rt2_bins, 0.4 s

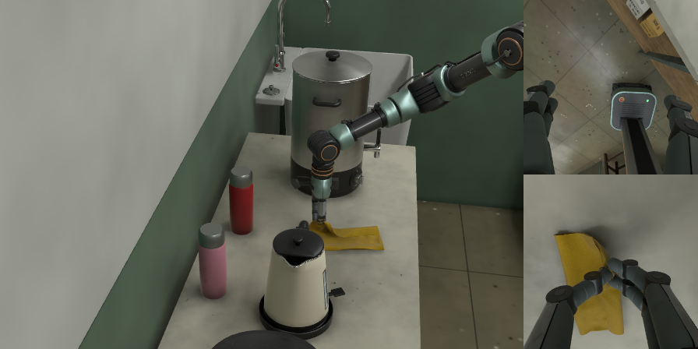R 346 -587 56, -1 -1 -100, -56 -83 2, 0, tips 0 -7 145, 12 4 147, -12 4 147. L 545 237 161, 0 0 -100, 0 -100 0, 126, tips 0 75 145, 12 -74 147, -12 -74 147. Camera 1381 611 1161, -49 -70 -52, -82 57 0

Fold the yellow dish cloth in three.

0 125 106 122 128 128 197 254 128 128 128 128 128 128 128 128 128 128 128 128 128 128 128 0 128 128 128 128 128 128 128 128 128
